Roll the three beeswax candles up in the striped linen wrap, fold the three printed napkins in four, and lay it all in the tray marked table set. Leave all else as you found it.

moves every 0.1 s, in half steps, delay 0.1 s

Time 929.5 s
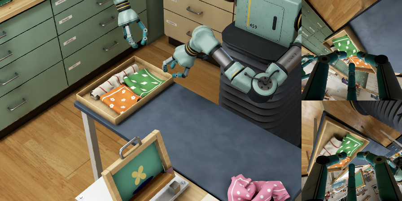C542 R469795673531582451566445449031t500477647i520512647m480512646e492766756 L505800631449582526556555438031t500524646i520488647m480488647e585780575

R519484489493500495500 L562476438506482503500
R521486488493500495500e500514496 L563478437506480503500
R519486489493500495500 L562480435507480505500
R521486488492500493500 L561482434507480505500
R521486488492500493500 L562484431507480505500
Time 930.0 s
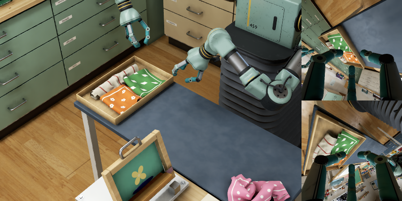C542 R472792671533578448564440452035t500475647i522513647m478513646e493767756 L516796619444579523562559448050t500533646i529484647m471484647e597781566

R520486487492500493500 L561484429506480503500
R520488487493502495500 L561486429508480502500
R520488487493502495500 L558488428508480502500
R520488487493500495500 L560492427508480502500
R520488487492500493500 L560494427506480503500
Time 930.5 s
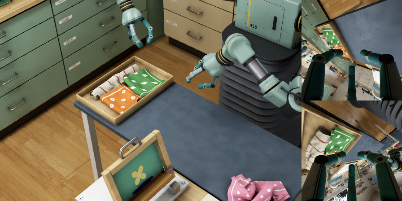C542 R476790668536574443561435455035t500474647i522513647m478513646e493768756 L528793605439577519567563461050t500533646i529484647m471484647e611784557

R520490487490500494500t500498500i503501500m498501500 L559494426507480505500t500504500i503498500m497498500
R522488486490500494500 L561496425506478506500t500513500i511494500m489494500
R522490486490500494500i502501500m498501500 L560498423504478507500t500514500i512493500m488493500
R521488484492500493500 L560502418501478506500t500511500i510494500
R521490484491500491500 L559504414501480506500t500505500
